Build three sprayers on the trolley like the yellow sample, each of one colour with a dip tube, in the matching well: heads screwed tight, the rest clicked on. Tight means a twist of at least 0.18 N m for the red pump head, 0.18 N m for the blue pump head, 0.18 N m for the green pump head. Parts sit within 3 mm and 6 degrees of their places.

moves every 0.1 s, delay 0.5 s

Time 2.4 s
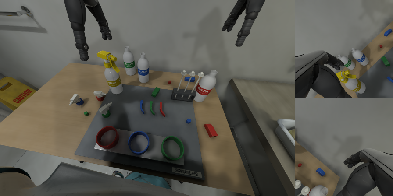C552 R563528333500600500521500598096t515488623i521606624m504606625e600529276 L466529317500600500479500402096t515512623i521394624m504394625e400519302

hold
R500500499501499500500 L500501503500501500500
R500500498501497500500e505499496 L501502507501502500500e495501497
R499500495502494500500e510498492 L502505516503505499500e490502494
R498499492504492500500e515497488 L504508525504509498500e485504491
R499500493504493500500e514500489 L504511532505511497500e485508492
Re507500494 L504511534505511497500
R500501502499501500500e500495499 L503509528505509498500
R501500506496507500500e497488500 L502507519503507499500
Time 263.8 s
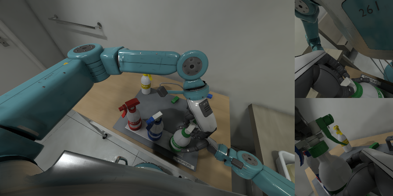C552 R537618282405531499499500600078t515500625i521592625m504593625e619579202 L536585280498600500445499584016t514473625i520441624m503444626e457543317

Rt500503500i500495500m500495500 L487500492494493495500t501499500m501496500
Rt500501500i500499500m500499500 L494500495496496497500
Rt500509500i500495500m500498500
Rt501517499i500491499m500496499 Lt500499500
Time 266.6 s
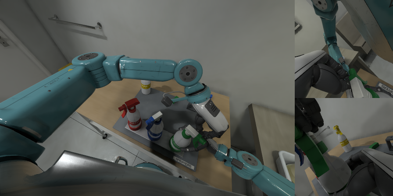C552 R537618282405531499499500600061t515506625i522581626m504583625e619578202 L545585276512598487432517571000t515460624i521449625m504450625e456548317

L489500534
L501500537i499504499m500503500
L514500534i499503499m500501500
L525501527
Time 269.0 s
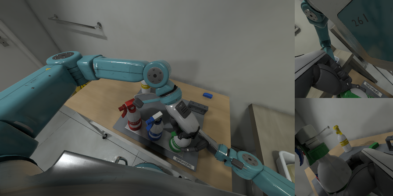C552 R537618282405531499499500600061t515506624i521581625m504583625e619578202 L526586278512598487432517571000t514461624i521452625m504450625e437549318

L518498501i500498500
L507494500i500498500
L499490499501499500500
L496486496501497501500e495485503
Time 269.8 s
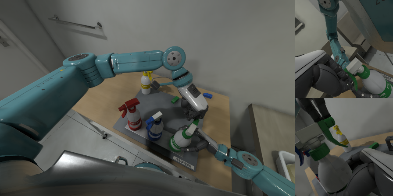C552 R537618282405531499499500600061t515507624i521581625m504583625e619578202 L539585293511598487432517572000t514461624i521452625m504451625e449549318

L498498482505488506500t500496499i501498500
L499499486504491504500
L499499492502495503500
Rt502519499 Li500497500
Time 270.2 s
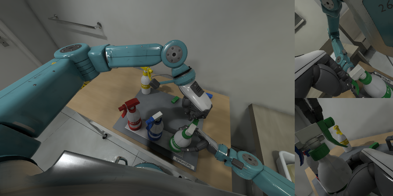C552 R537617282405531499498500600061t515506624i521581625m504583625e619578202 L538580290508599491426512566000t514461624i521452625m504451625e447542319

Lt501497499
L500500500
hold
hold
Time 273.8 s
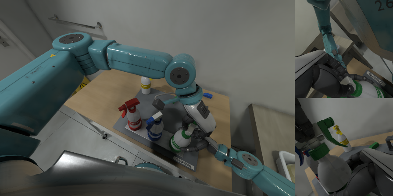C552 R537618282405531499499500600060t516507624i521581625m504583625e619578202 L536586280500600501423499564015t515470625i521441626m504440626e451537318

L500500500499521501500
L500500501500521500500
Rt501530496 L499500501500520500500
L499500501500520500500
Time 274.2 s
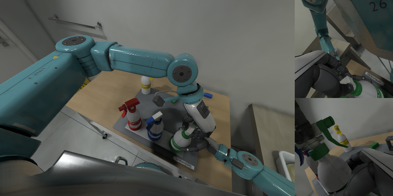C552 R537618282405531499499500600060t516507624i521581625m504583625e619578202 L536586280500600501431499572012t515468625i525442626m504440625e452538318

L500500500500521500500e517498495
L500500501500521500500i495520491m500506497
L500500501501521501500e519495493
L500500501500521501500e518491493
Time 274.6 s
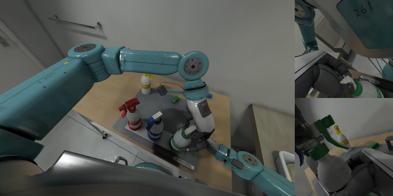C552 R537618282405531499499500600060t516507625i521581625m504583625e619578202 L536586280499600500455500589012t517468625i525441626m505441625e458542317

L500500500500518500500t496471488i497523490m500504498
L500500501500513500500i498522491
L499500501501509500500
Rt500530496 L499500500501507500500t493472488m500502499
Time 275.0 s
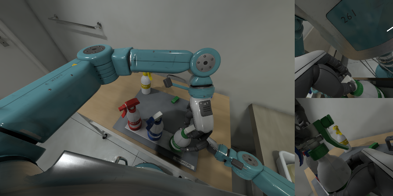C552 R537617282405531499499500600060t516507625i521581625m504583625e619578202 L536586281500600500482500598012t520468625i523440626m505443624e465542315

L500500500501507500500
L500500501500508501500t491471487
L500500501500507501500
Lt490471487i497523490
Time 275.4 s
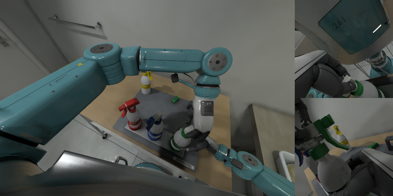C552 R537617282405531499500500600060t517507625i521581625m504583625e619578202 L536586281499600499504501600011t522467624i522439626m504444624e471540312

hold
Lt489472488
Li501525490
Rt499523498i500486498m500491499 Lt496480492i502520492m500502499
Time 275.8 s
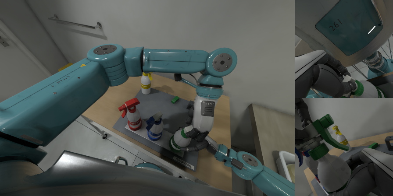C552 R537617282405531500500500600060t517507625i521581625m504583625e619578202 L536586281499600500513501599011t523467624i523439626m504444624e473541311

Rt499508500i500495500m500497500 Lt497493498i501507498m500501500
Rt500499500i500501500m500501500 Lt500501500i500499500m500499500
Rt500499500i500501500m500501500 L500499500i499499500
R502499500t500498500i500501500m500501500 L500497500t499502500i500498500m500498500
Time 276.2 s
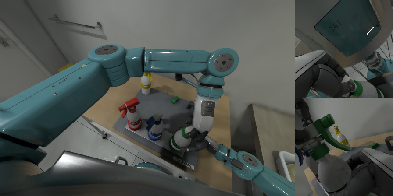C552 R537617282405531499499500600060t517507625i521581625m504583625e619578202 L536586281499600500514501599011t520466624i518438626m504444624e474541311

R508497500t500498500i500501500m500502500 L500489500t499502500i500498500m500497500
R516495500t500494500i500506500m500506500 L500481499t498505500i500495499m500493500e499485500
R524492500t499490500i500515500m500513500e501492488 L500479499t496510500i501491499m500488501e500480500
R529491501t499490500i500515500m500513500 L500483500t496510500i502492499m500488501e499480499
R526492501t499495500i500509500e500494488 L500491500t496507500i503495500e500487498
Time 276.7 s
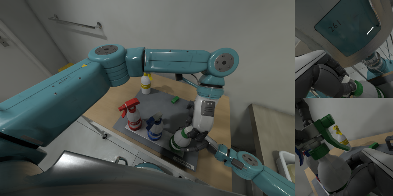C552 R537617282405531499499500600064t517505625i521584625m504585625e619578202 L536586281499600500515500599014t522468624i518436626m504443624e474540311

R519494501m500503500e498498491 Lm500496500
R509497500e498500495 L500500500
R503499500e499500498 Lt499500500m500499500
Re500501500
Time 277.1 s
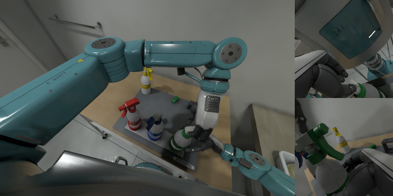C552 R543615282405531499498500600076t516499625i521590626m504591625e620576199 L536579281499600500515500599025t520473625i518431626m504436624e474535311

hold
hold
R500492500501500499500 L498493502500497499500
R500483500501500497500 L494485505500494499500
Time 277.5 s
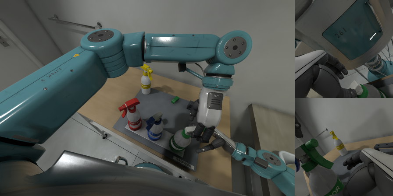C552 R551613282405531499499500600090t516494625i521600626m504599625e619574196 L536577281499600500515500599038t516480625i521426626m504427625e474532310

R502469502502500494500 L488472510500489499500
R504460504503500491500 L484463514499486499500e471475508
R508460507503499488500e520450512 L482460516499484498500e466474506
R511466510503499487500e515455512 L481462515499484498500e467478506
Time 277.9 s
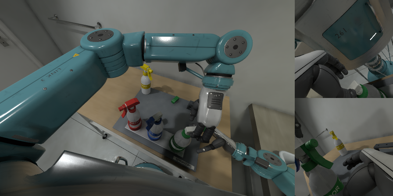C552 R551613282405531499499500600090t515494625i521599626m504599625e620574195 L536577281499600500515500599038t515480625i521426626m504427625e474532310

R514470514504499486500e509467510 L478469519499484499500e463486506
R517469518505499484500e505479505 L471477525499483499500e456489507
R521469520506499482500e502489503 L464487531499481498500
R523468522506499481500e502493505 L459494535499481498500
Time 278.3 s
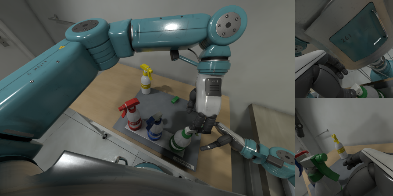C552 R553602283408539500499498600090t515494625i521599626m504599625e625562197 L532567285500600500501500600038t515480625i521426626m504427625e466527313

R523469522505500481500 L457499537499481498500
R523469522505500481500 L457501537499481499500
R522470521506499481500 L457500536499481499500
R522469521506499481500 L457500536500481498500e453505489
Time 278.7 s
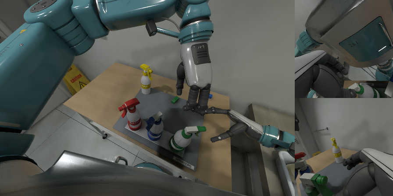C552 R559589288418557501496493600090t515494625i521599626m504599625e630547201 L522554293503600499477502597038t515480625i521426626m504427625e450519316

R522470521505499481500 L457501536500481498500e456504487
R522470520505499481500 L457501536499481499500e460505485
R521471520505499481500 L460507535499481499500e465507485
R521471521506499481500 L464516532500481498500
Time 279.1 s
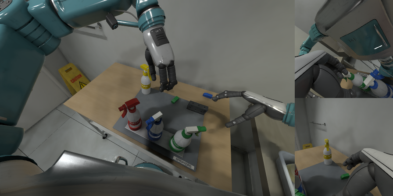C552 R569577297437577505492487599090t515494625i521599626m504599626e631543205 L505552308507600499451504587038t515480625i521426626m504427625e427522316

R521472520506499482500 L468526528500481498500
R521473519505499482500 L472534523499482499500
R517478516504500485500 L478533518499485499500
R512484512503500489500 L486525512500489499500
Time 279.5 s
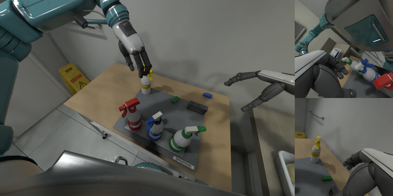C552 R579565306460591510487483598090t515494625i521599626m504599626e632535212 L487553323510600500429507570038t515480625i521426626m504427625e408524311

R507491507502500494500 L492514507501494500500
R503496502501500497500
hold
L501500500500500500500
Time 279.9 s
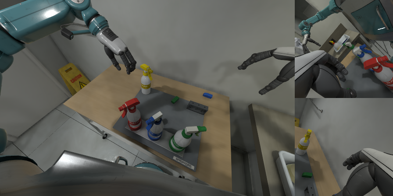C552 R589554315484597517480480596090t515494625i521599626m504599626e632525218 L474562335512599502413509549038t515480625i521426626m504427625e396530305

hold
R500501500
R500505501e500503500 L500504500e500510501
R500511501e500507500 L500510500e501526503
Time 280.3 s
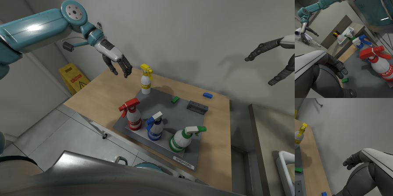C552 R593549318495598520478479595090t515494625i521599626m504599626e631521221 L470569339512599503409510539038t515480625i521426626m504427625e392533303

R500518501e500511499 L500519501499500500500e501538505
R500524501e500516499 L500524501e502543505
R500528501e500519500 L500528501e502544505
R500525501e501520501 L500525500e501539504
R501521500e501520501 L500522500e501533504
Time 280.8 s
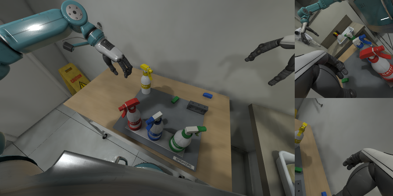C552 R593549318495598520478479595090t515494625i521599626m504599626e631521221 L470569339512599503409510540038t515480625i521426626m504427625e392534303

R500519500e501520501 L500518500e501529504
R500520500499500500500e501520502 L500519500e501529505
R500522500e501523502 L500522501e501532505
R500523500e502526501 L500524501e501534505
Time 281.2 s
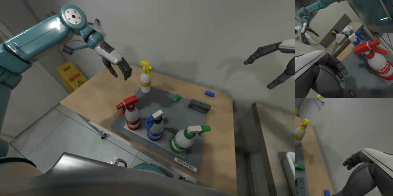C552 R593551316495598520478479595090t515494625i521599626m504599626e630520218 L469571337512599503409510539038t515480625i521426626m504427625e392544302

R500522500e502527501 L500523500e502534505
R500520500e502525501 L501520499e502532505
R500520499e502525501 L500519499e502532505
R500518499e502525501 L500518499e503533506
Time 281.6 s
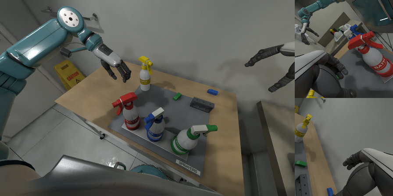C552 R592552313495598520478480595090t515494625i521599626m504599626e630520215 L469571334512599503409510539038t515480625i521426626m504427625e392548301

R500514499e501524501 L500514499e504531507
R499507499501500500500e500514500 L500507499500500500500e504523505
Re500503498 Le503511502
hold
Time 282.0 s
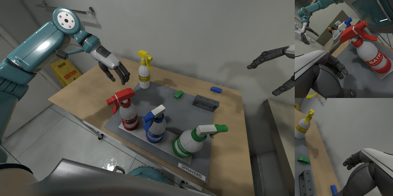C552 R591551309495598519478480595090t515494625i521599626m504599626e630521212 L468571330512599503409510539038t515480625i521426626m504427625e392552299

hold
L500502501500500500500
hold
R499500501t500502500i500498500m500497500
